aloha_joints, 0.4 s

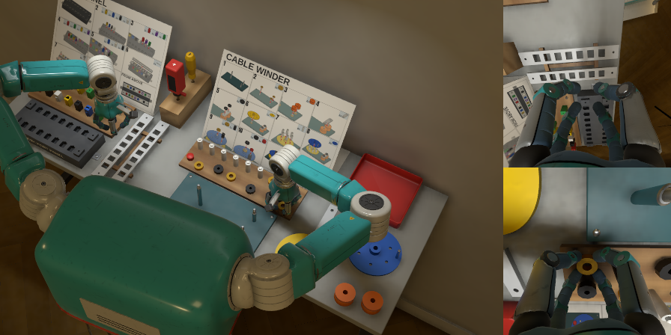R joints 69 45 -80 100 77 -77 32, 439 -175 24, -1 -1 -100, 80 61 -1, 26, tips 0 -19 123, 20 0 123, 0 20 123, -20 0 123. L joints 89 80 -86 116 -80 79 -95, 410 326 185, -1 0 -100, -84 -54 1, 28, tips 0 21 123, 21 0 123, 0 -21 123, -21 0 123. Torso joints 444. Base. Camera -544 -460 1675, 53 21 -82, 37 -93 1
[1.547, 1.404, -1.500, 2.023, -1.389, 1.373, -1.664, 0.22, 0.000, 0.021, 0.123, 0.021, 0.000, 0.123, 0.000, -0.021, 0.123, -0.021, 0.000, 0.123, 1.213, 0.790, -1.392, 1.743, 1.346, -1.350, 0.561, 0.20, 0.000, -0.019, 0.123, 0.020, 0.000, 0.123, 0.000, 0.020, 0.123, -0.020, 0.000, 0.123, 0.444, 0.000, 0.000, 0.000]

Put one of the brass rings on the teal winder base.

[1.546, 1.405, -1.500, 2.023, -1.389, 1.373, -1.664, 0.22, 0.000, 0.020, 0.123, 0.021, 0.000, 0.123, 0.000, -0.021, 0.123, -0.021, 0.000, 0.123, 1.230, 0.804, -1.379, 1.764, 1.364, -1.369, 0.568, 0.06, 0.000, -0.011, 0.119, 0.008, 0.000, 0.117, 0.000, 0.006, 0.117, -0.007, 0.000, 0.117, 0.444, 0.000, 0.000, 0.000]
